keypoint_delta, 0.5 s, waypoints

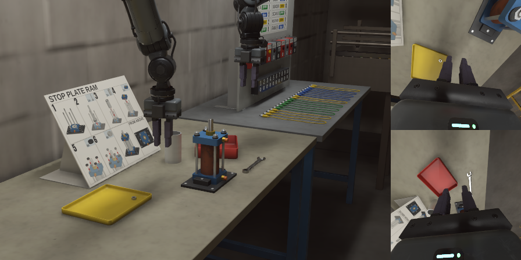R 187 309 1748, 0 100 0, 89 0 -46, 30. L -88 411 1377, 0 100 0, 97 0 -26, 21. Base. Camera 564, 0 26 96, 100 -1 0

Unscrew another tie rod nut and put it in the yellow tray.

R500500500 L564444555473500472526500528 B500500500
